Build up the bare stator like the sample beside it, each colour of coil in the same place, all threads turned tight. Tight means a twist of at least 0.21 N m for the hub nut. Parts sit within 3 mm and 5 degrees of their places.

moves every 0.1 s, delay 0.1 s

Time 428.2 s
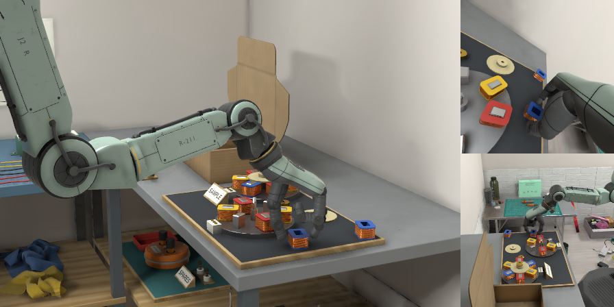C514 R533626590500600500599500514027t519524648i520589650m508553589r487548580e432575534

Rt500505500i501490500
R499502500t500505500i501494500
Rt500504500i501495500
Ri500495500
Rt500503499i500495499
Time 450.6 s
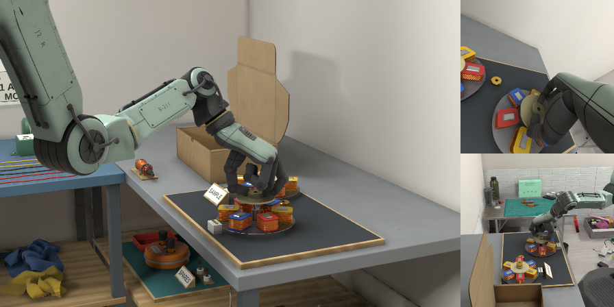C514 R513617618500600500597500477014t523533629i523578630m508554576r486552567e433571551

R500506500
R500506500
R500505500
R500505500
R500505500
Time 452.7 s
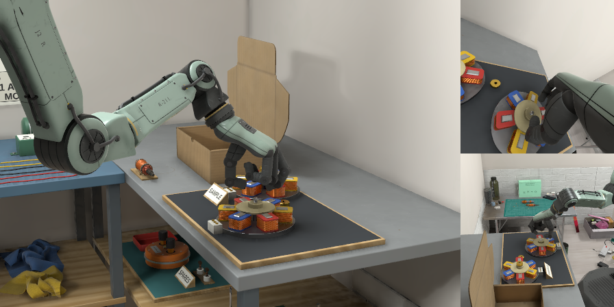C514 R513612618500600500597500477023t522527629i522586630m508552589r487549579e433570552

R500496500
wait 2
Rt500500501i500501502
Rt500496507i500507510m499500509
Rt500483517i501522518m498510533
Rt500473519i503533516m499543554
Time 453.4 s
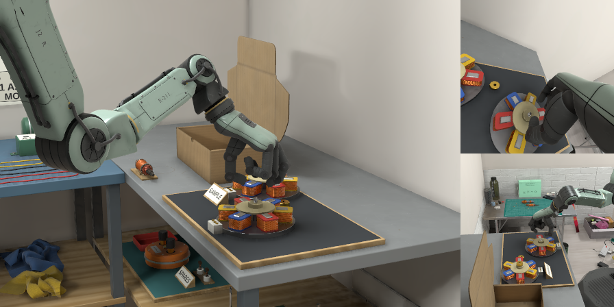C514 R513610618500600500597500477026t522525633i522590637m507552595r487549579e433570552

Rt498468512i507531508m501570549
Rt499475502i507517501m502563526
Rt498486499i506506500m502531505
Rm501512500
Ri501501500m500504500
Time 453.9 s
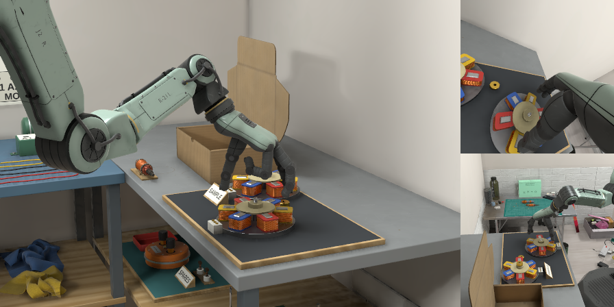C514 R513610618500600500597500477115t520487648i531625649m508622650r487549579e433570552

Rt499500500
hold
R501500501500499500500t499506501i500495501m500498500
R502500504500498500500t500510501i500491501m500494500
R504500507500496500500t500511501i500489500m500491500
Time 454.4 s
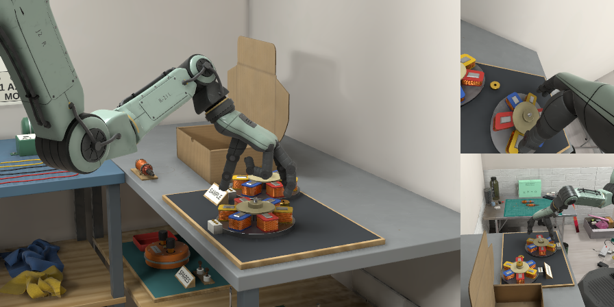C514 R513610619500600500598500478114t519490648i531622650m508624650r487549579e434570552

R506501511500494500500t500510500i500490500m500489500
R508502513500493500500t500510500i500490500m500489500
R509501514500492500500t500510500i500490500m500489500
R508502514501492500500t500511500i500489500m500489500
R508502514501493500500t500511500i500490500m500489500
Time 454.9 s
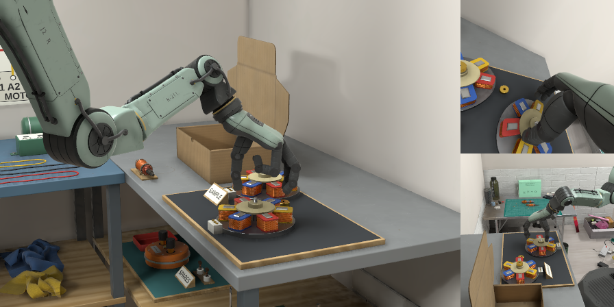C514 R517611625500600499600500490080t520507649i531605650m508608650r487549579e436569555

R507502514500493500500t500510500i500489500m500489500
R507502514500492500500t500509500i500489500m500489500
R508502514501492499500t500509500i500489500m500489500
R508503514501492499500t500509500i500495500m500493500
R507503514500492500500t500502500i500496500m500495500
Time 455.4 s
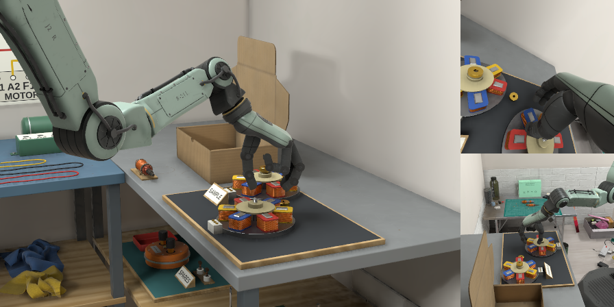C514 R521612633500600500600500505048t520522649i531588650m508591650r487549579e440566559

R508503514500492500500t500503500m500496500
R508504514501492500500t500500499i500497500m500498500
R507505513501493500500t500506499i500496499m500497499r500500499
R507504513501493500500t500502500i500500499m500499500r500500501
R507506512500492500500t500502500i500499500m500498500r500499500
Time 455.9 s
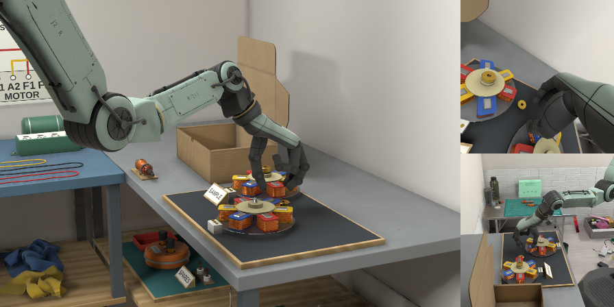C514 R525614641500600500598500520038t520527648i531584650m508586650r487549579e443563562

R507507512500492499500t500499500i500502500m501500500r500500501
R507508512501492499500t500499500
R506510510501493500500i500501500m500501500
R504510508501493500500
R503510505500494500500
